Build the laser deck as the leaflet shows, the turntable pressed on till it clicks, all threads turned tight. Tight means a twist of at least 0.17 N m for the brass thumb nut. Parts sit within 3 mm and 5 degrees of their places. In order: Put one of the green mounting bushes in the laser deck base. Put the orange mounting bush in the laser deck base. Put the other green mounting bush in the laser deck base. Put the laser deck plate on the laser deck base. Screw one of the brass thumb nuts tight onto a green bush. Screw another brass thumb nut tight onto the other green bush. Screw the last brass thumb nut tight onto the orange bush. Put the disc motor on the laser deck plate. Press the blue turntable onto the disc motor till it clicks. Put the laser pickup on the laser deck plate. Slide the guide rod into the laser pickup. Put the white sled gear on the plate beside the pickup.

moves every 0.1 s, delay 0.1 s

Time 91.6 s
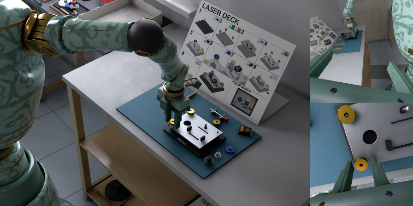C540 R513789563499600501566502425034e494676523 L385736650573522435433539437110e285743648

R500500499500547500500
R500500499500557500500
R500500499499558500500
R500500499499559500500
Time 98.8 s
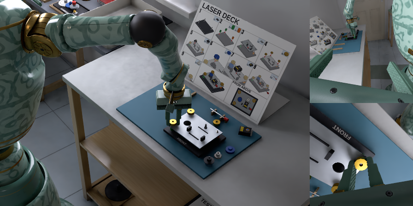C540 R513789564499600502400499503022e495673528 L385736650573522436433539437110e285743648

R499499497499557501500
R498499498499557502500e501497506
R498499498499557502500
R498499498499557501500
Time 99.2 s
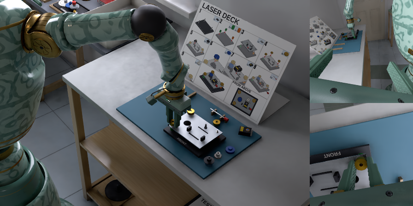C540 R514789564500600502439498579022e496671531 L385736650573522435433539437110e285743648

R498499499500558501500
R498499499500557501500
R497499500500557501500
R498499500500557501500
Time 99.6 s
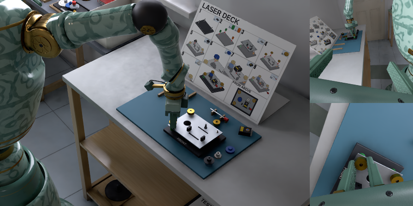C540 R514789563500600501521499598022e497668537 L385736650573522435433539437110e285743648

R498499501500557501500
R498499502500558501500
R498499502500557501500
R498499503500557501500
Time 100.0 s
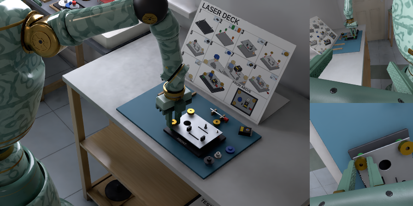C540 R514789563499600501593500537022e497665547 L385736650573522435433539438110e285743648

R499499503500557501500
R499499503501557501500
R500499503501549500511
R500499503501509500500
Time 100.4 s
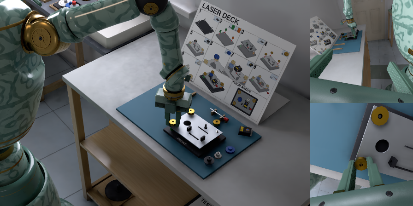C540 R513789563499600501593501463022e497664552 L385736650573522435433539437110e285743648

R500499502500465500500
R500499499500445500500
R500500499500441500500
R500500499500442500500
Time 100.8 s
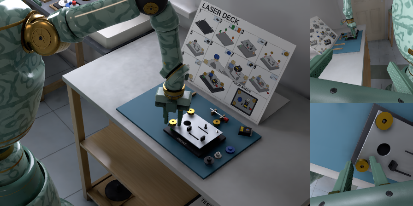C540 R513789564499600501600501502033e497665548 L385736650573522436433539437110e285743648

R500500499501442500500
R500500499501442500500
R499500499500441500500
R499499499500441500500
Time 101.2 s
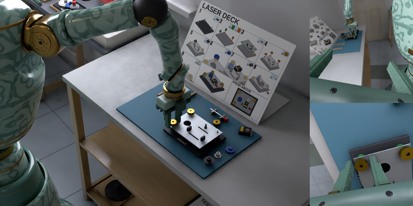C540 R513789563499600502569500572033e497667540 L385736650573522435433539437110e285743648

R500499500500442500500
R500500500500442499500
R500500499501442500500
R500500499500442500500
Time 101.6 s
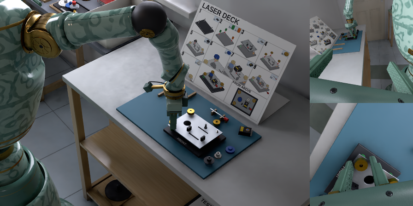C540 R513789564499600501486499599033e496670533 L385736650573522435433539437110e285743648

R500500499500441500500
R499500500500442500500
R499499500501442500500
R500499499501441500500
